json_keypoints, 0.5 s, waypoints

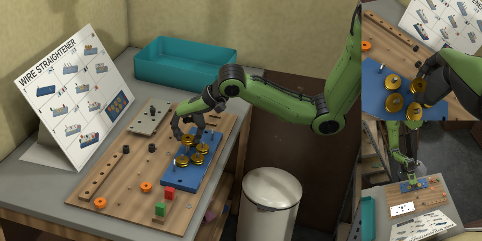R 486 -250 84, 1 0 -100, 94 -33 1, 30, tips 15 23 124, 24 69 126, 6 68 125, -10 42 56. Base. Camera 490 760 808, 1 -83 -55, -100 -3 2
{"arm": {"points": [485.4, -249.2, 204.3, 462.3, -241.1, 84.1, 509.9, -257.9, 84.5], "thumb": [14.9, 23.3, 124.4], "index": [24.5, 69.1, 125.5], "middle": [6.0, 68.4, 124.9], "ring": [-9.8, 42.3, 56.4]}, "base": [0.0, 0.0, 0.000]}

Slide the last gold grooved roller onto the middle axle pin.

{"arm": {"points": [485.6, -247.8, 204.2, 468.9, -241.8, 84.2, 503.1, -253.9, 84.3], "thumb": [17.3, 38.2, 121.4], "index": [23.1, 61.2, 123.6], "middle": [5.8, 62.7, 123.1], "ring": [-9.8, 42.8, 55.9]}}
